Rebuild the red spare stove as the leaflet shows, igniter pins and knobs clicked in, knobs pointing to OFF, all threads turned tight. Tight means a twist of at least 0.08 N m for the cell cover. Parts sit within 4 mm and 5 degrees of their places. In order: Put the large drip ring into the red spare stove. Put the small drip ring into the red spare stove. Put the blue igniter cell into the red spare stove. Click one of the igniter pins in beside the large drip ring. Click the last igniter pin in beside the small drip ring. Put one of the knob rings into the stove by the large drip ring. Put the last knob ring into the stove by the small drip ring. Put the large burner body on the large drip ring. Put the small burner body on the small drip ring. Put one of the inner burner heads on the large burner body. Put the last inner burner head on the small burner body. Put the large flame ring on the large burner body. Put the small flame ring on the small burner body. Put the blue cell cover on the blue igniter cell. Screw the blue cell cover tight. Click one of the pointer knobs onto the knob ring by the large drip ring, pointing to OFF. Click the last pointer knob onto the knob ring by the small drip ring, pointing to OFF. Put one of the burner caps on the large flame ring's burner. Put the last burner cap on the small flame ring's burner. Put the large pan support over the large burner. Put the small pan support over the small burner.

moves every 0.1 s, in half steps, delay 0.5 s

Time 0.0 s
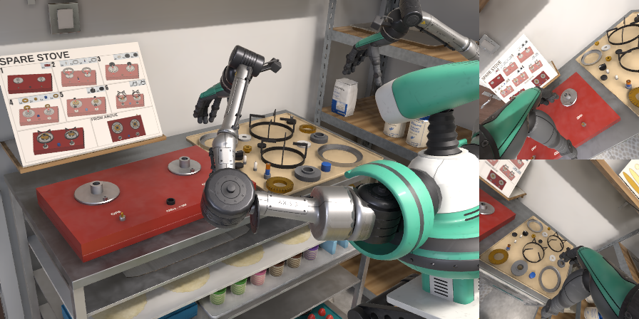C526 R590595588501600500441501581096t515488623i521606624m504606625r487607622l472604602e679586581 L494619541500600499559499419096t515512623i521394624m504394625r488393622l472396602e499618451

hold
R501492497e492506509 L501490497
R502474495e482504517 L503472497501500502500e501500516
R504456494503500501500e478494516 L503454497e505498528
R503448497e477486512 L501448497e509488527
R502450499500500500500e477482508 L501450497500500500500e510482524
R499462503e480482505 L498464501e512486521
R496478506497500499500e489486504 L497478503e512488517
R496494506e491494505 L498494505497500499500e511498513
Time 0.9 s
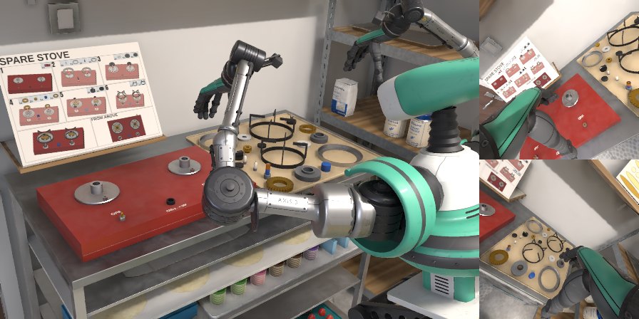C526 R590591588500600500441500581096t515488623i521606624m504606625r487607622l472604602e677586583 L494614541499600500559500419096t515512623i521394624m504394625r488393622l472396602e499617453

Re493504504 Le506506511
R499502503
L498500501
hold
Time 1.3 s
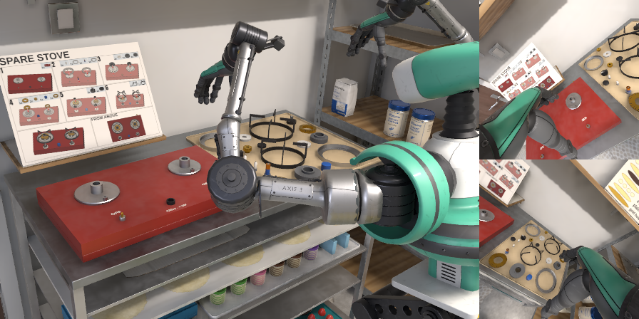C526 R591581588500600500441500581096t515488623i521606624m504606625r487607622l472604602e673583585 L494604540500600500559500419096t515512623i521394624m504394625r488393622l472396602e501614458

hold
B502502503
L502498499 B507507510
B512513518
